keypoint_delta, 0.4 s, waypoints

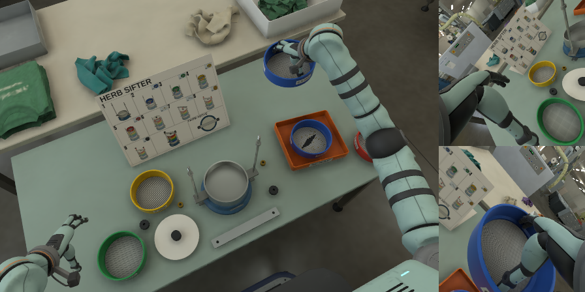R 182 716 636, 0 100 0, -43 0 90, 81, tips 0 -18 96, 19 110 89, 3 110 91. L -364 770 138, 9 100 1, 10 0 -100, 81, tips 13 18 99, 18 -96 100, 4 -97 101. Base. Camera 1062, -3 89 46, 100 3 0

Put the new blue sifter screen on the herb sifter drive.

R500500500500499500500499500t511468465i505511491m497524476 L500500500t501501500i500500500m500500500 B500500500
